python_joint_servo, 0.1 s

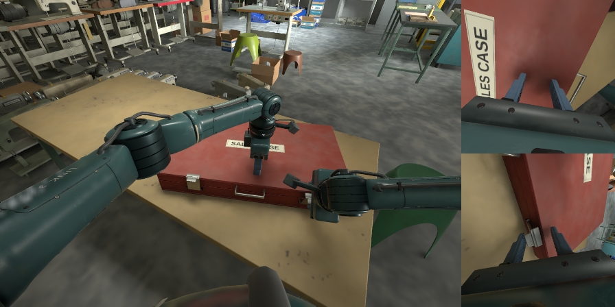R joints 90 42 -117 120 36 -67 8, 480 -159 92, 60 -2 -80, 80 -1 60, 50. L joints 77 -2 -81 45 74 -87 -45, 571 -7 98, 0 0 -100, -100 2 0, 49. Torso joints 394. Base. Head 8 42. Camera 110 12 549, 74 10 -67, 14 -99 0
right.servo_j([1.571, 0.731, -2.040, 2.087, 0.630, -1.168, 0.137])
right.gripper.move(0.050)
left.servo_j([1.347, -0.039, -1.413, 0.784, 1.298, -1.526, -0.783])
left.gripper.move(0.049)
torso.move(0.394)
base.move(0.000, 0.000, 0.000)
head.move(0.139, 0.732)

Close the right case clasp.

right.servo_j([1.582, 0.732, -2.033, 2.069, 0.670, -1.150, 0.110])
left.servo_j([1.332, -0.038, -1.420, 0.784, 1.290, -1.505, -0.782])
